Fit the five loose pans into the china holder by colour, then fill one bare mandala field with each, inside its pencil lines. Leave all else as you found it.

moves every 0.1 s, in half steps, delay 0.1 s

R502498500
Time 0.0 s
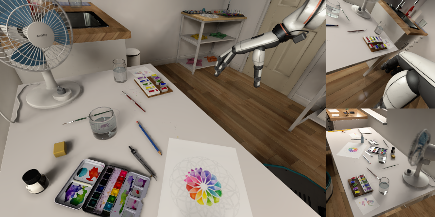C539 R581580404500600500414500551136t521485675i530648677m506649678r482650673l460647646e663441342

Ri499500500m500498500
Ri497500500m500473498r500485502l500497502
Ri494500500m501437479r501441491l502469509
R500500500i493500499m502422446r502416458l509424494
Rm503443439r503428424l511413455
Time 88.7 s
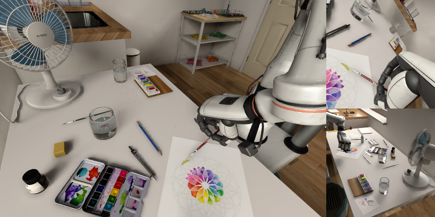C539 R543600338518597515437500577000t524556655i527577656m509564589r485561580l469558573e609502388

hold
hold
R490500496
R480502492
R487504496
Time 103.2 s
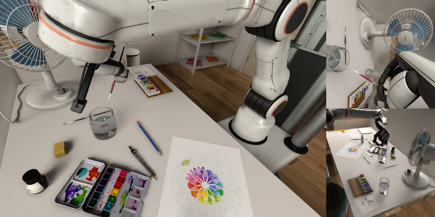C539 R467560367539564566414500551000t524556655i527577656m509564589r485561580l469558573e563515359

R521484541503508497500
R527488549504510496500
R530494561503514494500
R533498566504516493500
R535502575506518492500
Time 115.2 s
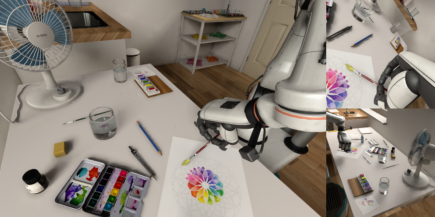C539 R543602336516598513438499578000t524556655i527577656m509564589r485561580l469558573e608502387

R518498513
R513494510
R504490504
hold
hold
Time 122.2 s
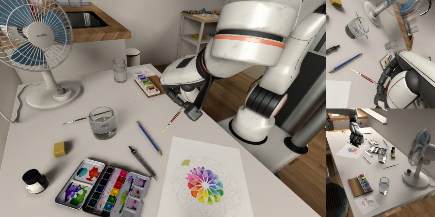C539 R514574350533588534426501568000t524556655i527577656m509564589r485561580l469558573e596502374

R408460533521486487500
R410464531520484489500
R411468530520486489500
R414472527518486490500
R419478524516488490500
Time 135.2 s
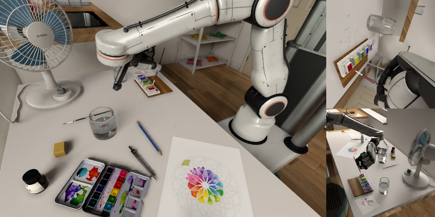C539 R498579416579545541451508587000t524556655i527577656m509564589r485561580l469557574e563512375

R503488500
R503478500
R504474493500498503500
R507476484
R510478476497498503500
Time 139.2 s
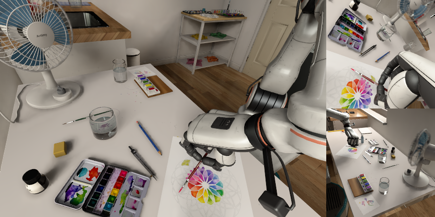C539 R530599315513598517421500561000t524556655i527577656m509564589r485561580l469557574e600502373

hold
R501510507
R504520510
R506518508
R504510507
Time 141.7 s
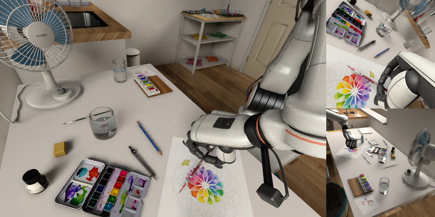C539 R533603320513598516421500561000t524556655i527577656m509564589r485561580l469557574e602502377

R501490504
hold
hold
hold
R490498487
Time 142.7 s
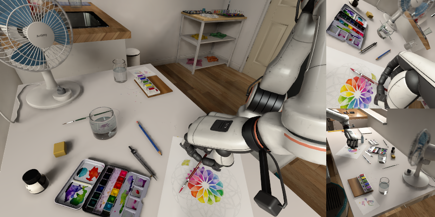C539 R531603318513598517421500561000t524556655i527577656m509564589r485561580l469557574e600502374

R507498513
R507498513
R507498510
R506498508
R504494507
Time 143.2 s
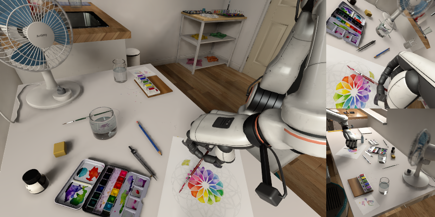C539 R533603320513598516421500561000t524556655i527577656m509564589r485561580l469557574e602502377

R501490504
hold
hold
hold
R490498484
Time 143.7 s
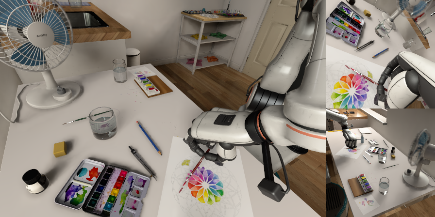C539 R533601321513598516421500561000t524556655i527577656m509564589r485561580l469557574e602502377

R482500473
R487506482
R497508497
R504504510
R506502517499500501500
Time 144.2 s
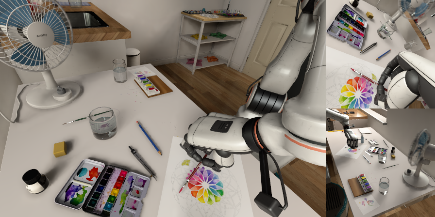C539 R531603317513598517421500561000t524556655i527577656m509564589r485561580l469557574e600502374

R506500517
R507498513
R508498511
R507498510
R504494507
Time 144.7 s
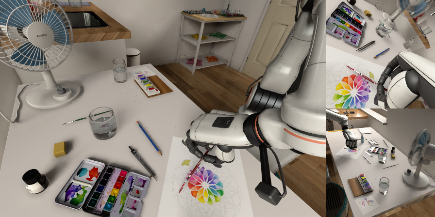C539 R533603321512598516421500561000t524556655i527577656m509564589r485561580l469557574e602502377

R501490504
hold
hold
hold
R493498484
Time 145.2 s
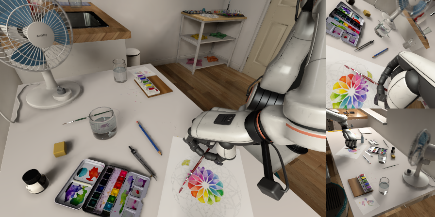C539 R533602321513598516421500561000t524556655i527577656m509564589r485561580l469557574e602502378

R486500472
R490504479
R499508496
R507506507
R510502510
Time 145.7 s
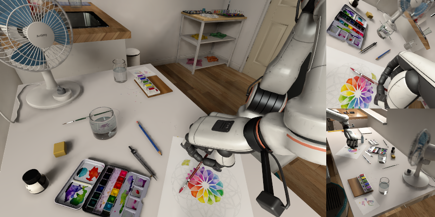C539 R531603317513598517421500561000t524556655i527577656m509564589r485561580l469557574e600502374

R511498511
R511498511
R508500511
R506498508
R503492506
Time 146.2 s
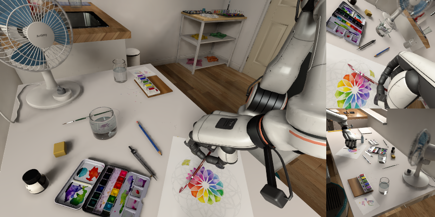C539 R534603320512598516421500561000t524556655i527577656m509564589r485561580l469557574e602502377

R503490503
R501492501
hold
hold
hold
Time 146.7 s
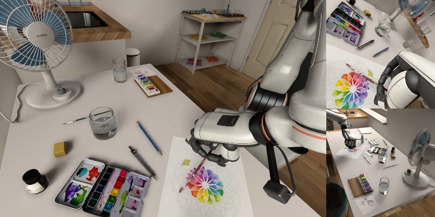C539 R535601320512598516421500561000t524556655i527577656m509564589r485561580l469557574e603502378

R483500489
R472502477
R482506484
R497508497
R507504507
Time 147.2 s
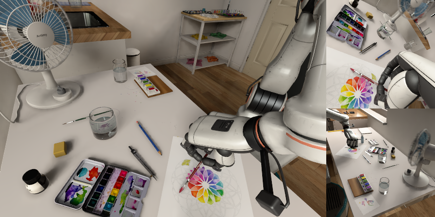C539 R531602317513598517421500561000t524556655i527577656m509564589r485561580l469557574e600502373

R513500510
R516500513
R514500511
R510498510
R507498507
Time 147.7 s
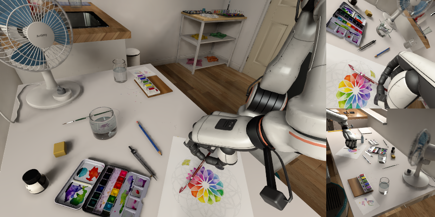C539 R534603319512598516421500561000t524556655i527577656m509564589r485561580l469557574e602502377

R504494507
R503490506
hold
hold
hold
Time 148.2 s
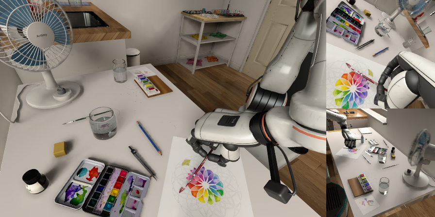C539 R535602320512598516421500561000t524556655i527577656m509564589r485561580l469557574e603502378

R482498487
R467500476
R476504482
R494508497
R507506510
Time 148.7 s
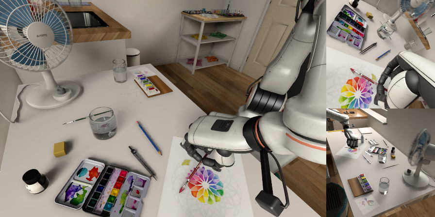C539 R531602317513598517421500561000t524556655i527577656m509564589r485561580l469557574e600502373

R513502513
R514498514
R513498513
R510498513
R507498510
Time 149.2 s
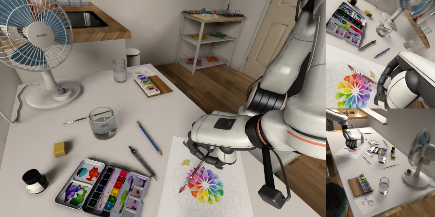C539 R534603320512598516421500561000t524556655i527577656m509564589r485561580l469557574e602502377

R503494506
R503490503
hold
hold
hold
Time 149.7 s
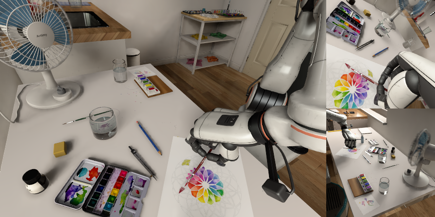C539 R535601321512598516421500561000t524556655i527577656m509564589r485561580l469557574e603502378

R484500487
R472500475
R479504482
R496508499
R504506510
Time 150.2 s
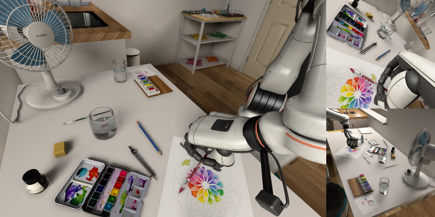C539 R531602317513598517421500561000t524556655i527577656m509564589r485561580l469557574e600502373

R507500516
R506498517
R507498516
R507500513
R507498510
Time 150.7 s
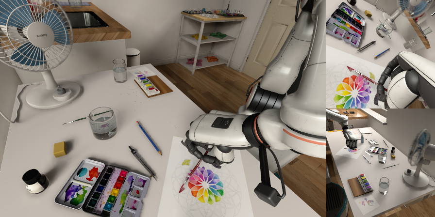C539 R533603321513598516421500561000t524556655i527577656m509564589r485561580l469557574e602502377

R504494507
R501490504
hold
hold
hold
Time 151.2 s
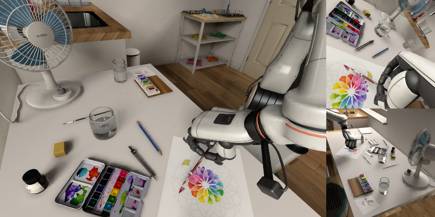C539 R533602321512598516421500561000t524556655i527577656m509564589r485561580l469557574e603502378

R497488503501500499500
R494478506
R489470511503500497500
R480466517506500497500
R470460524507498496500
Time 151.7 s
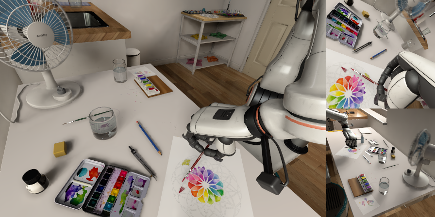C539 R531597323514597518421500561000t524556655i527577656m509564589r485561580l469557574e603502379

R460456531508498494500
R448450538511498492500
R438448545516496490500
R431446550518494487500
R427446551520496486500
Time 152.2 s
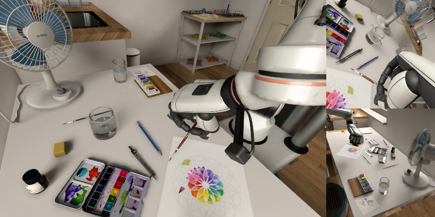C539 R518583334521594528419500559000t524556655i527577656m509564589r485561580l469557574e600502375

R422450550523496486500
R421454548524494487500
R421456548524494487500
R419458550523494489500
R419464547523494489500
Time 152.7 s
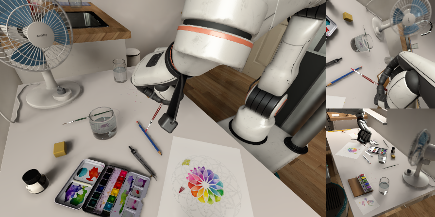C539 R498569348532582547417501556000t524556655i527577656m509564589r485561580l469557574e585505366

R422470544521494490500
R428476541518494490500
R432480540517494491500
R438486534514496494500
R446492528511496497500
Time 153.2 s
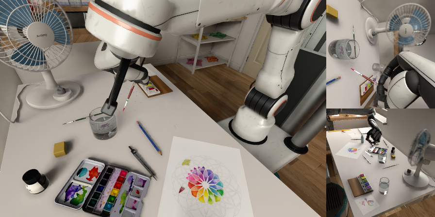C539 R478561360538569561415501552000t524556655i527577656m509564589r485561580l469557574e570511360

R455498523508496497500
R463502517507498499500
R470508510506498500500
R477514503
R483524494503498500500
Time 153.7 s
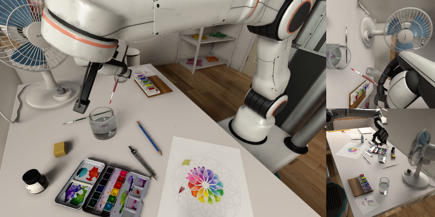C539 R467562365539564566414500551000t524556655i527577656m509564589r485561580l469557574e562516357

R484536487
R483550480
R480560475
R480562475
R480560477
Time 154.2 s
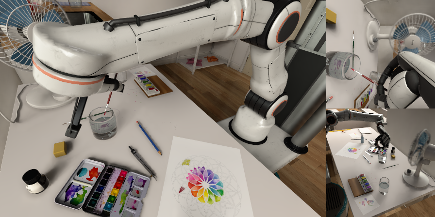C539 R461575360539563567414500551000t524556655i527577656m509564589r485561580l469557574e555522353

R486546483
R494528486
R511510483
R521502482
R492498508
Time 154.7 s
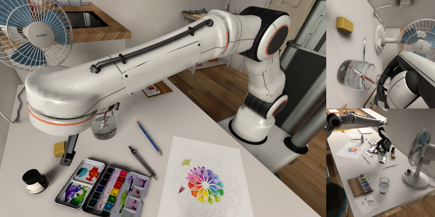C539 R460584355539563567414500550000t524556655i527577656m509564589r485561580l469557574e554524350

R462498535
R490500513
R534498474
R511496492
R469498528
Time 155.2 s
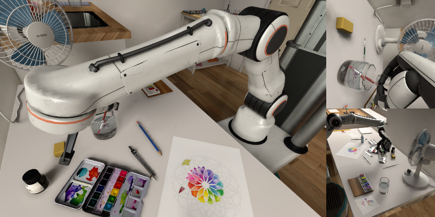C539 R460584354539564567414500550000t524556655i527577656m509564589r485561580l469557574e553524350

R490502513
R534500474
R510496493
R469496528
R492500511
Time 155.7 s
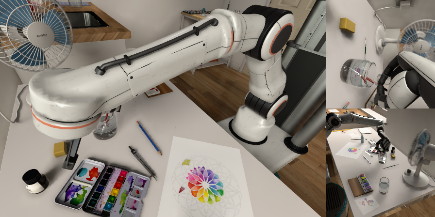C539 R458584356538563567413499550000t524556655i527577656m509564589r485561580l469557575e551525351

R535498473
R525496480
R490498510
R482502518
R493500510
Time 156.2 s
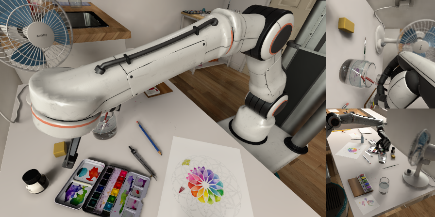C539 R458584356539563567414500550000t524556655i527577656m509564589r485561580l469557575e552525350

hold
hold
hold
hold
hold
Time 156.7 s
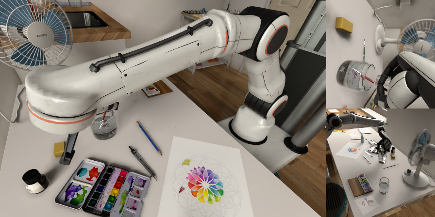C539 R458584356539563567414500550000t524556655i527577656m509564589r485561580l469557575e552525350

R503498500
hold
hold
hold
R504486507
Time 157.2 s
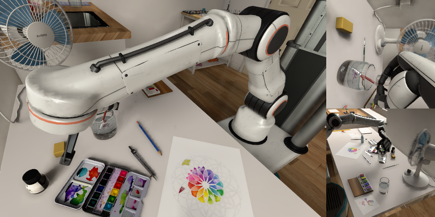C539 R458584356539563567414500550000t524556655i527577656m509564589r485561580l469557575e552525350

R510472513
R517450520
R523434525
R525426531
R525428531
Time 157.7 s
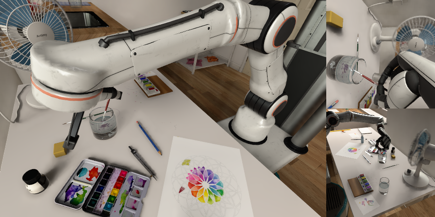C539 R462572361539564567414500550000t524556655i527577656m509564589r485561580l469557575e559518355

R521444527
R516460524501502499500
R514474528503504497500
R517480534503506497500
R521486547503508497500
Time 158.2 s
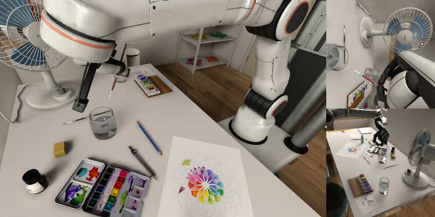C539 R467560368540563566414500552000t524556655i527577656m509564589r485561580l469557575e563514359

R524488558503510497500
R526494568503514494500
R528498576504516493500
R528506585506520492500
R531508590506522492500
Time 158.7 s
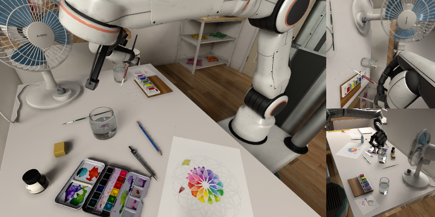C539 R475558386551559563421502562000t524556655i527577656m509564589r485561580l469557575e566512366

R530514598506524489500
R528518596506524489500
R527524595506522489500
R526526590504520490500
R523528585506518492500
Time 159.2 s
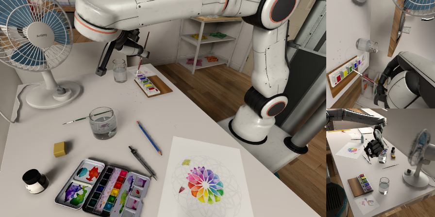C539 R484563411569551551437506578000t524556655i527577656m509564589r485561580l469557575e562512373

R521530575504516493500
R518530561503512494500
R516532552501508496500
R510530538501506496500
R509528528501504499500
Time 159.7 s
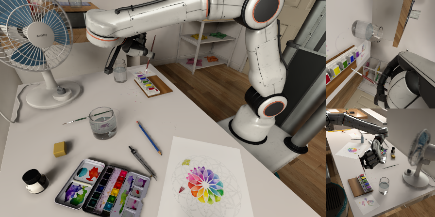C539 R489571428578546543449508585000t524556655i527577656m509564589r485561580l469557575e558514379

R506524517501502499500
R504520510
R503512503
hold
hold
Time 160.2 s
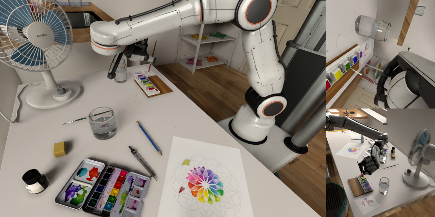C539 R490577432580544541450509586000t524556655i527577656m509564589r485561580l469557575e557515379

R500498500
hold
R501500499
R500504497501502501500
R499508496
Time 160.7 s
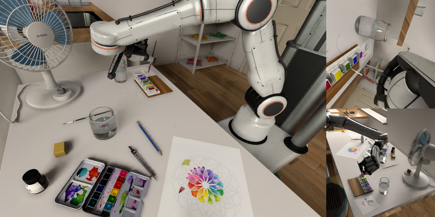C539 R490577431579544541450508586000t524556655i527577656m509564589r485561580l469557575e557515379

R500508497
R501504499
R500502503
hold
R500500503
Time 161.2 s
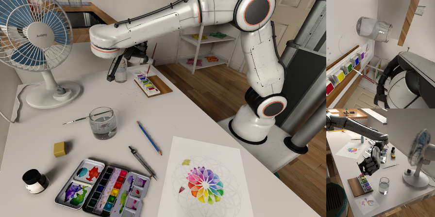C539 R489579431579544541451508587000t524556655i527577656m509564589r485561580l469557575e556516379

R501498501
hold
R504498499
R504498496
R504498496
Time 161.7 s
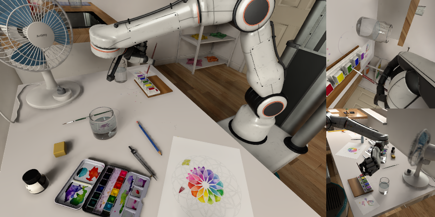C539 R489579431579545541451508587000t524556655i527577656m509564589r485561580l469557575e556516379

R504500496
hold
R503498497
hold
R503500500
